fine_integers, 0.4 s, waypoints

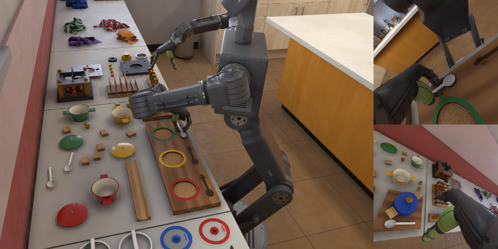R 387 -336 227, -1 0 -100, 100 0 -1, 96, tips 15 -12 123, 21 106 124, 4 106 125, -13 107 122, -28 104 102. L 249 -71 42, 0 0 -100, 93 37 0, 21, tips 16 -29 125, 24 -65 125, 7 -64 125, -10 -42 57, -22 -41 52. Base. Camera 73 1199 936, 10 -82 -56, -99 -15 4
38734,-33618,22656,-22096,-22192,100,9600,1502,-1205,12306,2111,10565,12424,395,10634,12532,-1255,10671,12162,-2816,10438,10222,24904,-7132,4170,-17542,-26004,-18,2088,1605,-2861,12520,2357,-6504,12538,700,-6395,12537,-989,-4223,5687,-2174,-4086,5170,0,0,0

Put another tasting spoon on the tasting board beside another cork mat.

38735,-33637,22653,-22092,-22189,103,9600,1492,-1200,12307,2112,10562,12425,393,10631,12533,-1256,10666,12164,-2816,10434,10224,26940,-5493,6953,-15436,-27402,-107,2728,1495,-2487,12410,2356,-6747,12533,679,-6792,12538,-990,-4113,6138,-2171,-3934,5625,5,-8,1
